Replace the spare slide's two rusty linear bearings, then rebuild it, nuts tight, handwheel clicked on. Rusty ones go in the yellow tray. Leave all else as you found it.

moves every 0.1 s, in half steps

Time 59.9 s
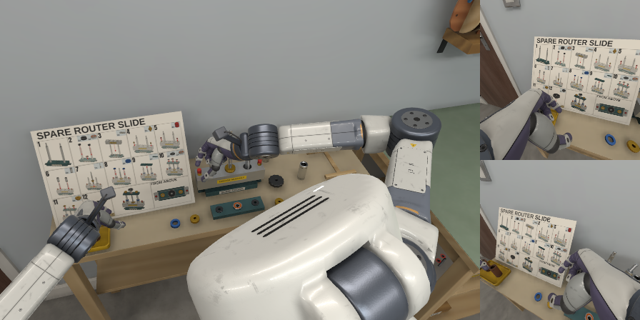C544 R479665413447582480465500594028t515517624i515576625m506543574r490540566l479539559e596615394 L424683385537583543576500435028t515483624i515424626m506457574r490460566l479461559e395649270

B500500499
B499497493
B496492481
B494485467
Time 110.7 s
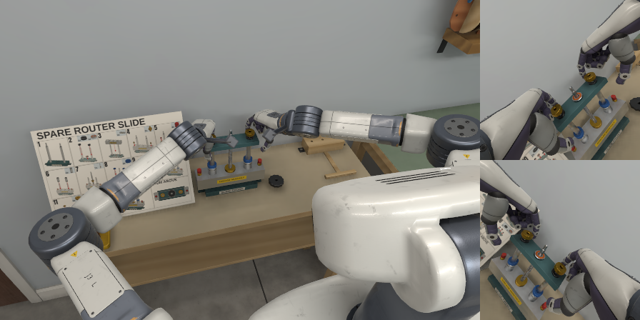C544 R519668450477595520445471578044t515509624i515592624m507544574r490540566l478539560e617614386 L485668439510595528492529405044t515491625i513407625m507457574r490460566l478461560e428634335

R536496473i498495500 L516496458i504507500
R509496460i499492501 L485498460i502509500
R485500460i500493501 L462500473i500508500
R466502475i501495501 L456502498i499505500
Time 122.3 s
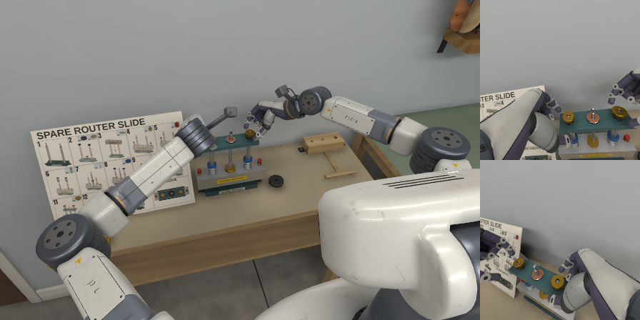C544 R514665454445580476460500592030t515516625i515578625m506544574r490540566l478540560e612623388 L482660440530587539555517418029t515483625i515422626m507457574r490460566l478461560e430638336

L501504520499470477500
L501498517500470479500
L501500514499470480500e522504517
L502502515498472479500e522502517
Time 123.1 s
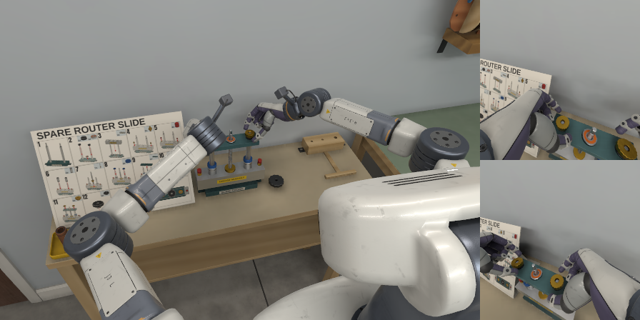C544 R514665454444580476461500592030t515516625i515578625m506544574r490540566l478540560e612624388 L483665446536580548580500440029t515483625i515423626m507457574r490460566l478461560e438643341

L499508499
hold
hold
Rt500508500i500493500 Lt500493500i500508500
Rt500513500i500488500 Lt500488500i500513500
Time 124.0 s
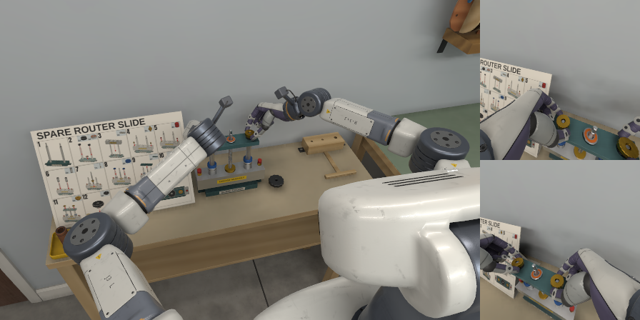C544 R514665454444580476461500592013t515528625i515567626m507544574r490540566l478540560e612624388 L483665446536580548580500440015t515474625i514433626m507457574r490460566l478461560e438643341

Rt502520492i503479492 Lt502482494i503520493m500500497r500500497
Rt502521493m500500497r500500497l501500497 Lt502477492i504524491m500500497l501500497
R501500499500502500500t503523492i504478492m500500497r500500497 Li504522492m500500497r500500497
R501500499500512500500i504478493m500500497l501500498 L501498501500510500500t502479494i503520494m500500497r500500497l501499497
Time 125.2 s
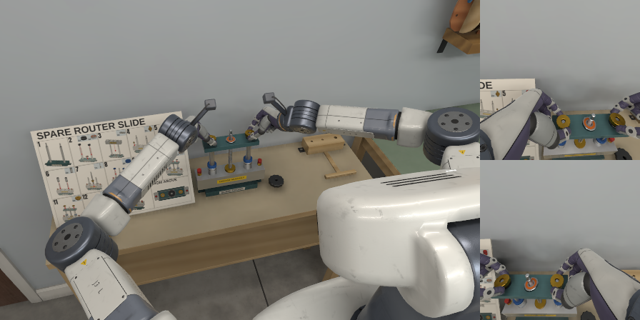C544 R514665454440580504506500600011t515529624i516566626m507544564r490541557l478541552e612610387 L483666446554580528546500411012t517473624i515436625m507456563r490459557l478460552e432641337

R500500497500538500500 L500498503500536500500t499479493i504520493r500499499
R498500496500538500500 L499498501500536500500t499477492i504522492l500499499
R498500496500538500500i502478492r499501499l500501499 L499498501500536500500t498477492r499499499
R498500496500538500500 L500498503501532499500
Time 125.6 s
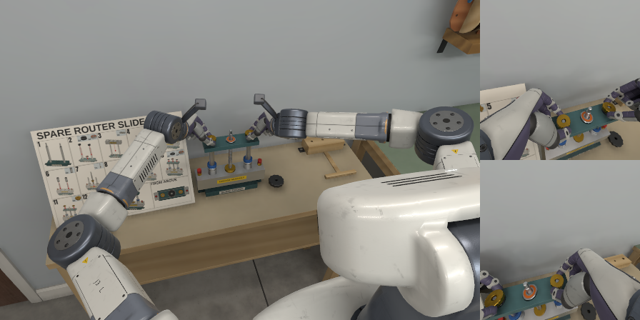C544 R514665454443580520533500595012t515529624i516566625m507545562r490542557l478542551e608610388 L483666446559580513523500403012t518473624i515436625m507455563r490458556l478458551e433641338

R500500494500538500500 L500498503501526499500
R501500496500534500500 L500498500500516500500
R500500497500526500500
R500500497500516500500
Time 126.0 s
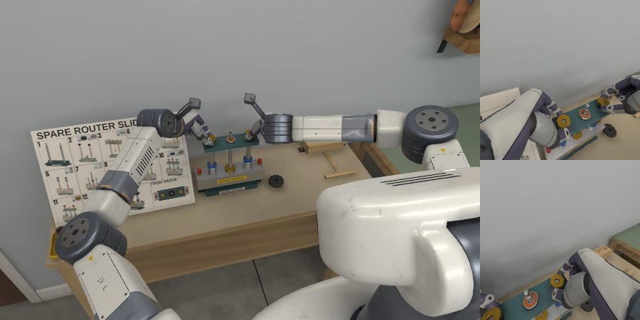C544 R513665454449579533554500584012t515528624i515566625m507545562r489542556l478542551e601610389 L482666447560580507511500401012t519473624i515436625m507455563r489457556l478458551e435641340

Rt505523492r500501500 Lt496477492i504522492
hold
hold
hold
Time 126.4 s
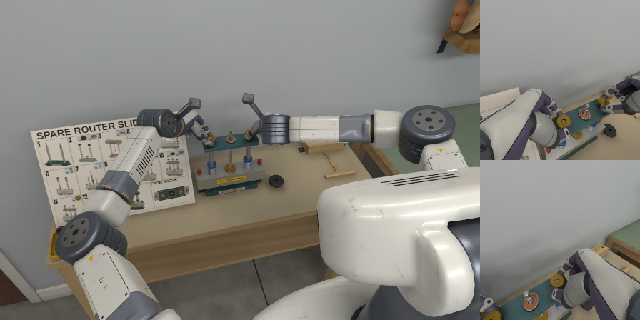C544 R513665454450579534556500583012t515528624i515566625m507545562r490543556l478542551e600610389 L482666447560580507511500401012t519473624i515436625m507455563r489457556l478458551e435641340

hold
L501496496t495477492
L501494496
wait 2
R501500499500502500500t503516495i503484495
Rt501505499i501495499
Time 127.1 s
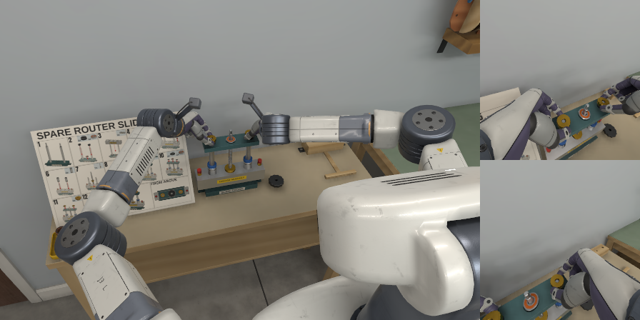C544 R513665454450579534556500583012t515528624i515566625m507545562r490543556l478542551e600610389 L482666446560580507511500401012t518472624i515436625m507455563r489457556l478458551e435641340

R501498499t500499500i500501500
R501498499500502500500t500497500i499504500 Lt495478492i504524491
R501496499t500495500i499505500m500500501
R501492499t500489500i500512500m500499505r500500503l500500503
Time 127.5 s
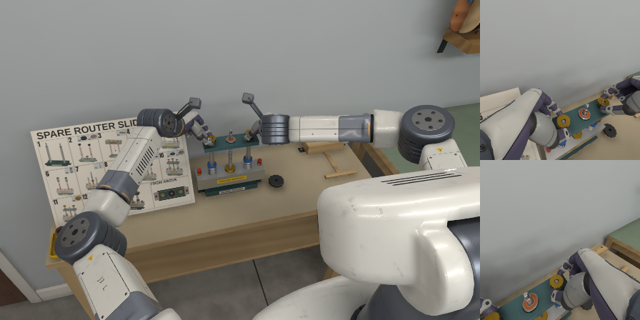C544 R514665454450580535557500582018t515524624i515569625m507545562r490543556l478542551e599610389 L483666446560580507511500401012t517472624i515436625m507455563r489457556l478458551e435641340

R499476499500496500500i500509500m500499506r500498506l500499504
R499462499500490500500t500494500i500505500m500500506r501496505l501497506
R500464500500480500500t500499500m499500506r500498505l501498503
R504478501500468500500m499500505r500501503
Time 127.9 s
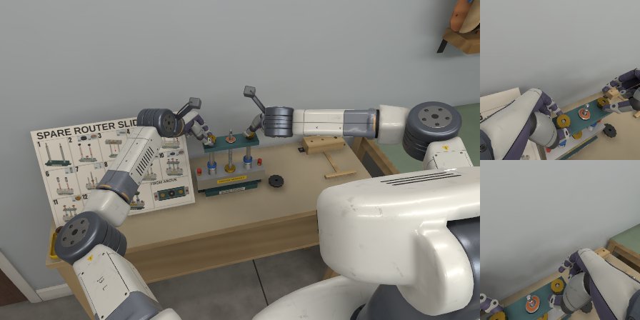C544 R513660454448580531551500586030t515516624i515578626m506544570r490540562l478540556e602608388 L483665446560580507511500401012t517472624i515436625m507455563r489457556l478458551e435641340

R503490503500462500500m500499504r500501503l500500502
R503498503499462501500m500500502r500500502
R501502501499462501500e531502496 Lt494478492
R503500503500462500500m500500501r500499501l501500501
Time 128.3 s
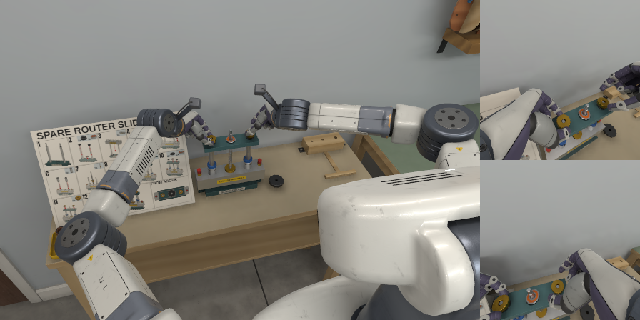C544 R514659454442580515526500597029t515516624i515578626m506544574r490541565l478540558e610608387 L483666446560580507511500401012t517472624i515436625m507455563r489457556l478458551e435641340

R501498501500462500500
R501500501500462500500
R500500503501460501500l500499501
R502498504501462501500
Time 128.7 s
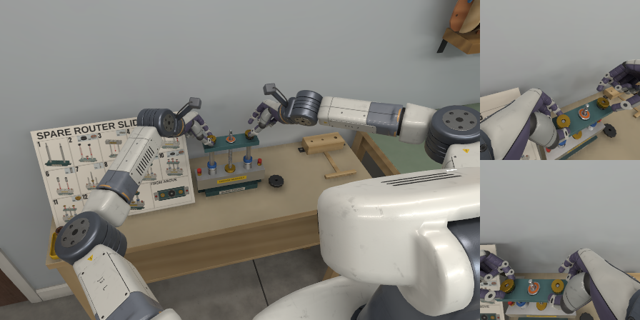C544 R514659454440580501502500600029t515516624i515578626m506543574r490540566l479540559e614609387 L483665446560580507511500401012t516472624i515436625m507455563r489457556l478458551e435641340

R502498504500462500500
R500500503500462500500
R499506501500462500500
R499512501500464500500
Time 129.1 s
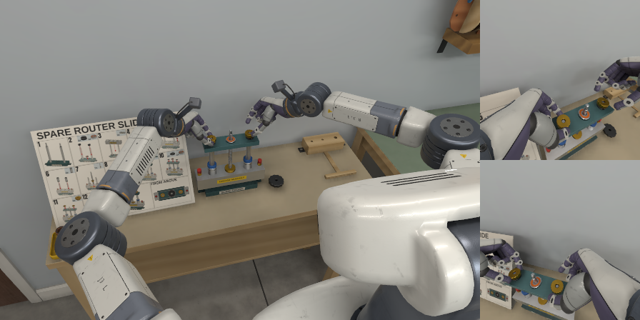C544 R514660455442580483472500596029t515516624i515578626m506543574r490540566l478539560e614615387 L483665446560580507511500401012t516472624i515435625m507455563r489457556l478458551e435641340

R499526499501474501500
R499534499501486501500
R500526497
hold
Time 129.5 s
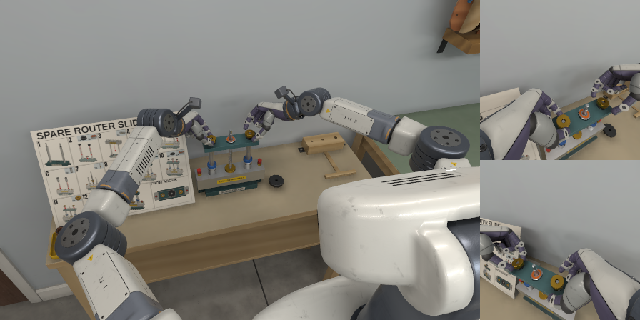C544 R514665455444579476460500592029t515516624i515578626m506543574r490540566l478539560e612623388 L483665446560580507511500401012t516472624i515436625m507455563r489457556l478458551e435641340

hold
hold
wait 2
R501496499
hold
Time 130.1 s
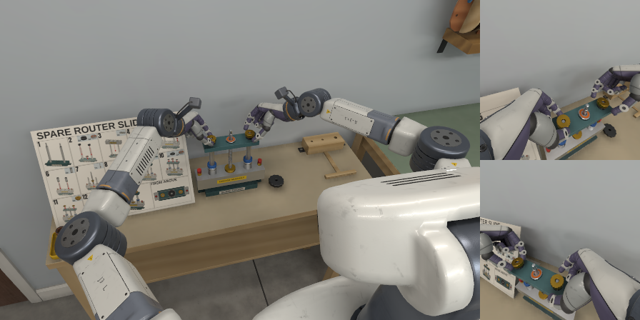C544 R514665454444579476461500592029t515516624i515578626m506543574r490540566l478539560e612623388 L483665446560580507511500401012t516472624i515436625m507455563r489457556l478458551e435641340

hold
hold
Rt500512500i500487500
hold
Rt500512500i501486500
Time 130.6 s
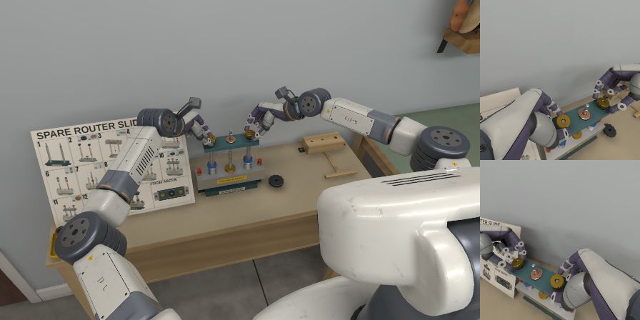C544 R514665454444579476461500592016t515524624i515569626m506543574r490540566l478539560e612623388 L483665446560580507511500401012t516472624i515436625m507455563r489457556l478458551e435641340

Rt500509500
Rt500503499i501493498m500500499
Rt501511496i502485495m500500497r500501498l501501498
Rt502519493i504477491r500500497
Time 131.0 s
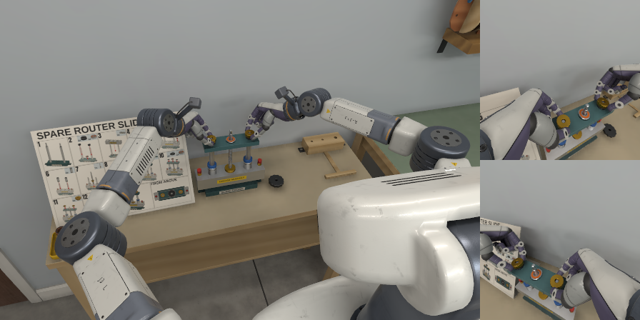C544 R514665455444579476461500592012t515528624i515565626m506544573r490540565l479539559e612623388 L483665446560580506511500401012t516472624i515436625m507455563r489457556l478458551e435641340

Rt502520493i504477491m500500497l501501497
R501498496500506500500t502522493i504476491m500500497r500500497
R500498494500516500500m500500497r500500497l500500498
R501498493500526500500m500500497r500500497l500500498e511454497
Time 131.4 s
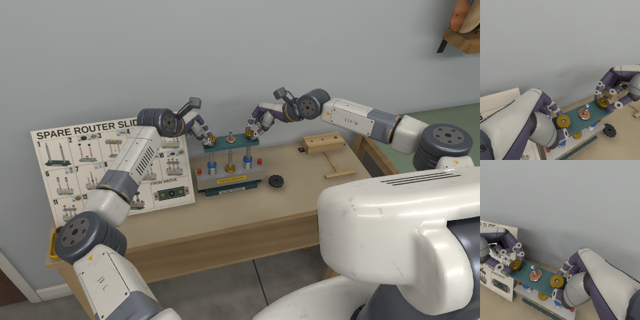C544 R514665455442579480467500595011t514528624i515565625m506544569r490540561l479540556e613621388 L483665446560580506511500401012t516472624i515436625m507455563r489457556l478458551e435641340

R502498491500534500500m500500497r500500497l500500498
R502500491500536497500
R502500491500538497500t505521493m500500497r500501497l500501498
R502500491500538500500
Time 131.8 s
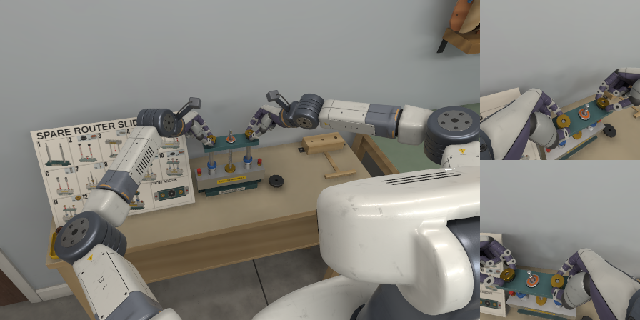C544 R514665454440580495492500600010t513529623i515566626m507544566r490541558l478541553e613609387 L483665446560580507511500401012t516472624i515436625m507455563r489457556l478458551e435641340

R501502493500538500500m500500497l500501498
R501502493500540500500
R501500493500540500500t506520494m500501498r499501499l500501498
R501500493500540500500
